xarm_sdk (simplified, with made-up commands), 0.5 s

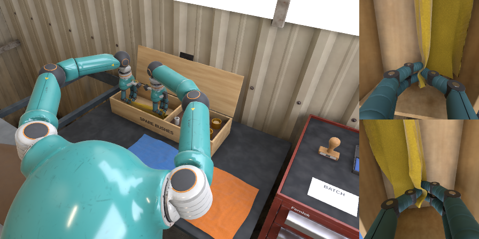R 616 80 52, 10 -2 -99, 97 -20 10, 0, tips 0 -3 145, 12 10 148, -12 10 148. L 652 261 50, 11 -2 -99, -97 21 -11, 0, tips 0 11 144, 12 -1 146, -12 -3 144. Base. Camera -280 -339 789, 74 27 -62, 36 -93 2
right.set_servo_cartesian([616.1, 80.3, 51.7, 174.1, -0.3, 78.2])
right.set_gripper_position(0)
right.move_thumb(0.0, -2.5, 145.5)
right.move_index(11.5, 10.3, 147.9)
right.move_middle(-11.5, 9.8, 147.9)
left.set_servo_cartesian([652.2, 261.0, 50.4, -173.6, 0.4, -101.9])
left.set_gripper_position(0)
left.move_thumb(0.0, 11.0, 144.1)
left.move_index(11.5, -0.6, 146.3)
left.move_middle(-11.5, -3.3, 144.3)
base.move(0.0, 0.0, 0.0)

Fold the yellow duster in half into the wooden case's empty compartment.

right.set_servo_cartesian([621.8, 79.9, 49.2, 173.7, -0.1, 77.8])
right.move_thumb(0.0, 10.0, 138.8)
right.move_index(11.5, 3.3, 145.8)
right.move_middle(-11.5, 2.2, 144.9)
left.set_servo_cartesian([660.7, 259.2, 47.3, -173.0, 0.6, -101.8])
left.move_thumb(0.0, 2.3, 140.7)
left.move_index(11.5, 10.0, 141.2)
left.move_middle(-11.5, 1.6, 142.1)
base.move(-0.1, -0.1, 0.0)
